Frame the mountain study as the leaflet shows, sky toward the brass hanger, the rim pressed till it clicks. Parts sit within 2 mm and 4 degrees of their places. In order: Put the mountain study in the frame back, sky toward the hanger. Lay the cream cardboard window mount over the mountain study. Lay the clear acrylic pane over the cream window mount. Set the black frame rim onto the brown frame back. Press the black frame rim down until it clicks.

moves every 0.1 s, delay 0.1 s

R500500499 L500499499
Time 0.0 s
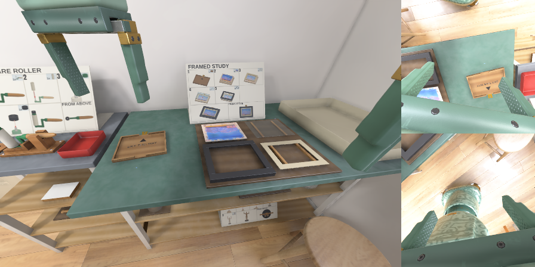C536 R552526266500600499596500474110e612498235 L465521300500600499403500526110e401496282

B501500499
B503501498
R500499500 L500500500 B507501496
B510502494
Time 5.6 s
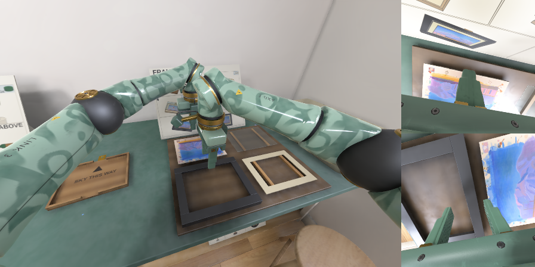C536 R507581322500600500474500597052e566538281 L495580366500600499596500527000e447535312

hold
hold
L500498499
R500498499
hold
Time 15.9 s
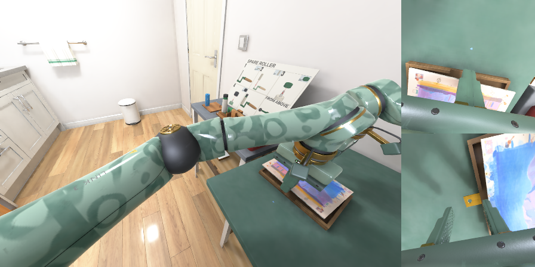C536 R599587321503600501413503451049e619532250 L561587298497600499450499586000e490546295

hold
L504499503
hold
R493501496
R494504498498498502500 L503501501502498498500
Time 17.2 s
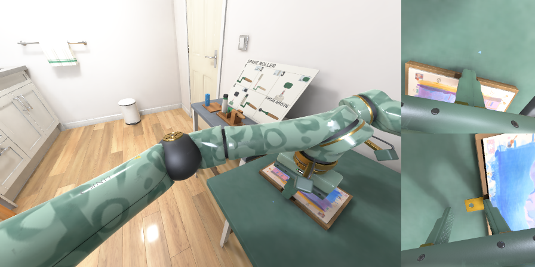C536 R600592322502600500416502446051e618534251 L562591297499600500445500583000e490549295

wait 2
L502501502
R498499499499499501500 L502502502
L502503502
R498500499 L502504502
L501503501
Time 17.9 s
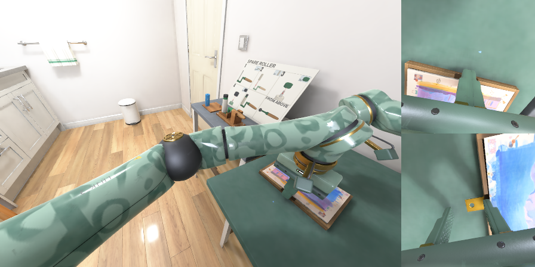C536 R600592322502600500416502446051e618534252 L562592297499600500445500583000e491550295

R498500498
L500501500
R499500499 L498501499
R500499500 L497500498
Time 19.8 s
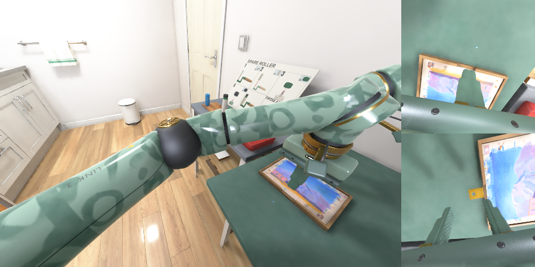C536 R600580323501600499416501446052e617528252 L561580297500600500445499583000e490542295

hold
R498499496500493501460 L495499503500505500500
R496499490500485501460 L488499508500511500500
R493499482501473501466 L480499515500521500500
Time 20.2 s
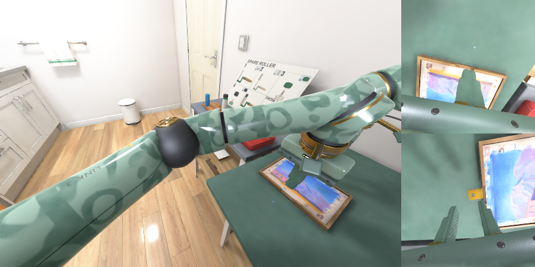C536 R600580321500600500422500437012e618528250 L559580298500600501451499587000e488542297

R490499474500462500500 L475499521500530500500
R485500469500455500500 L474499526500535501500
R480500467500452500500 L476500528500537501500
R475499467500451500500 L480499528500538501500
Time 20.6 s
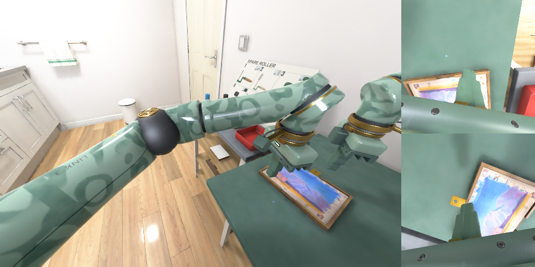C536 R594580310500600501472501404000e623526242 L549580309500600501496499600000e477539304

R471499468499451500500 L484499527500538501500
R466499470499451500500 L488499526500538501500
R463500472499451500500 L492499524500538501500
R459499475499451500500 L495499521500538501500e500495499
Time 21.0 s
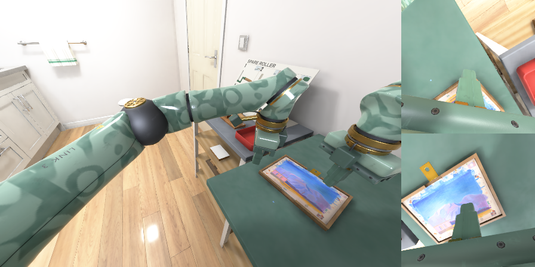C536 R581580298501600501541500409000e624524239 L544580320500600500549500587000e473535305

R457499477499451500500 L498499518500538501500
R454499481499451500500 L501500515500538500500
R453500484499451501500 L503499512501538500500
R453500489500453501500 L504499508501537500500
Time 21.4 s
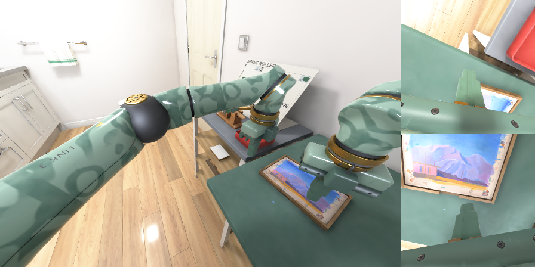C536 R562580290501600500590499457000e620521245 L544580327500600500588500548000e475533304

R455500492500456501500 L505499504500534501500
R465499495500466500500 L504499501500526501500
R477499498499478500500 L503499499500517500500
R489499499500490501500 L501499499500508499500
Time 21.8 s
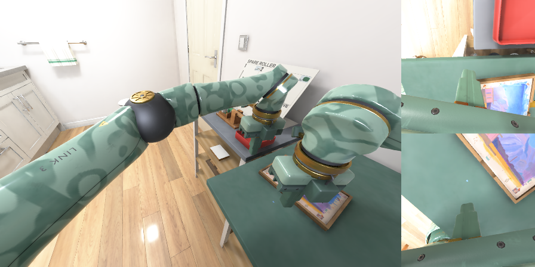C536 R548580288501600500600499505000e612519253 L546580328499600500599501512000e478532302

R496500500500497501500
L500500500501500500500
hold
hold
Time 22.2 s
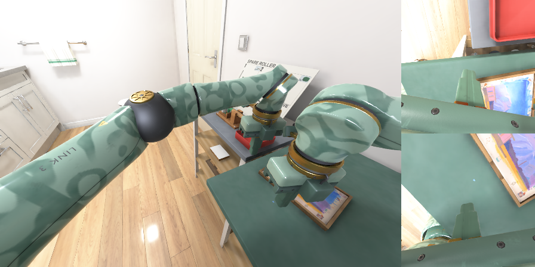C536 R547580288500600500600500508000e612519254 L546580328500600501600500509000e478532302

L499499499
B500500499
B499500493
B498501484
B497501476
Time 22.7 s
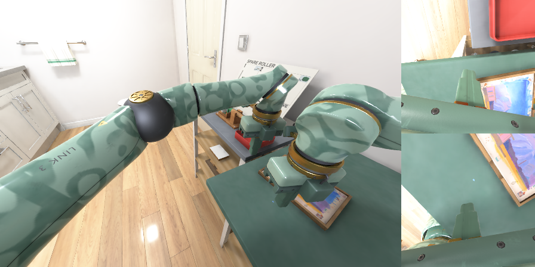C536 R547580288500600500600500508000e612519253 L546580328500600501600500509000e479532302

B496501468
B495502459
B494503451
B493503445
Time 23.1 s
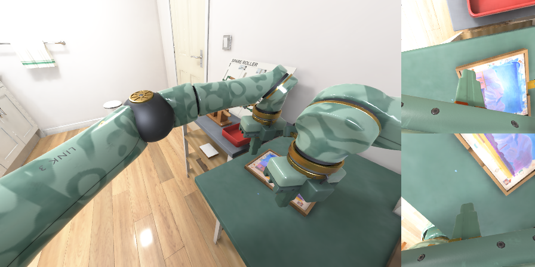C536 R547580288500600500600500508000e613519251 L546580328500600501600500509000e480532302

B493503439
B492504432
B491504427
B491504423
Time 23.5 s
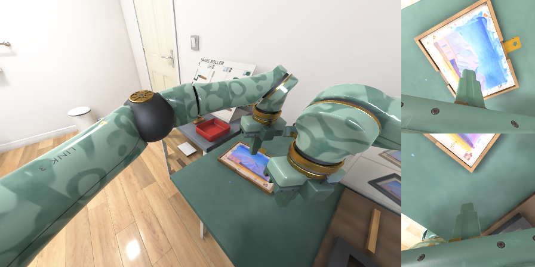C536 R547580288500600500600500508000e613519250 L546580328500600501600500509000e481532302

B490504419
B490504416
B490505415
R499499499 B490505414
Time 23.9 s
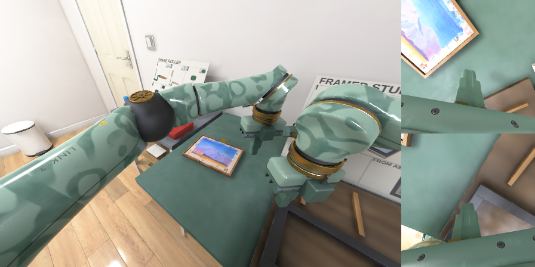C536 R547580288500600500600500508000e613519250 L546580328500600501600500509000e481532302

B489505414
B490504415
B490504416
B490504419
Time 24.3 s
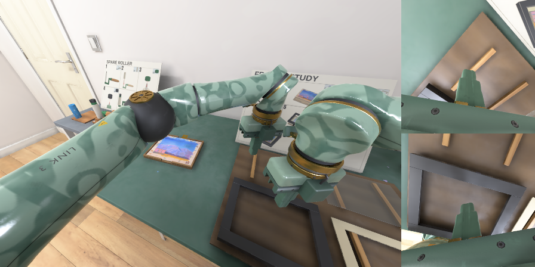C536 R547580288500600500600500508000e613519250 L546580328500600501600500509000e481532302

B490505422
B491504427
B492504432
B493503437
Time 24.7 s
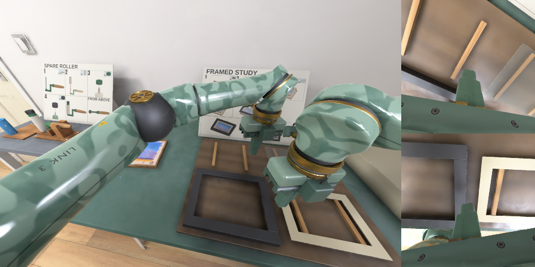C536 R547580288500600500600500508000e613519251 L546580328500600501600500509000e480532303

B493503443
B494502451
B495502458
B496502466
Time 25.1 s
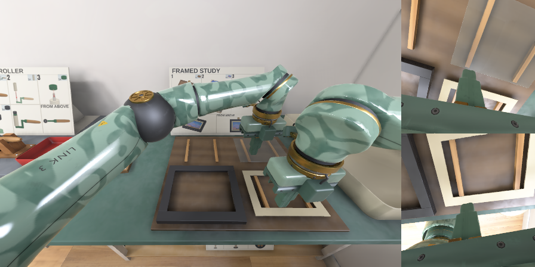C536 R547580288500600500600500508000e612519252 L546580328500600501600500509000e479532303

B497501474
B498501483
B499501491
hold
